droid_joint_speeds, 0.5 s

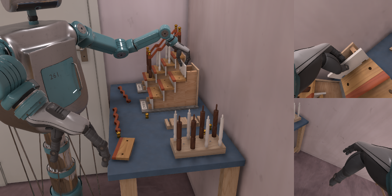R joints 63 57 -26 76 71 -83 -11, 548 -459 1258, 5 2 -100, 96 26 6, 96, tips 15 -12 123, 21 106 124, 4 106 125. L joints 31 56 3 75 40 -77 13, 488 618 1136, 0 0 -100, -87 -49 -1, 3, tips 16 -37 124, 22 -54 126, 5 -56 125. Torso joints 471. Base. Camera 863 -806 1597, -36 83 -42, 92 38 -4

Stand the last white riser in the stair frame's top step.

[0.00, 0.00, 0.00, 0.00, 0.00, 0.00, 0.00, 0.00, 0.000, 0.000, 0.000, 0.000, 0.000, 0.000, 0.000, 0.000, 0.000, 0.03, -0.04, -0.04, -0.06, -0.10, 0.07, 0.06, 1.00, 0.000, 0.000, 0.000, 0.000, 0.000, 0.000, 0.000, 0.000, 0.000, 0.000, 0.000, 0.000, 0.000]
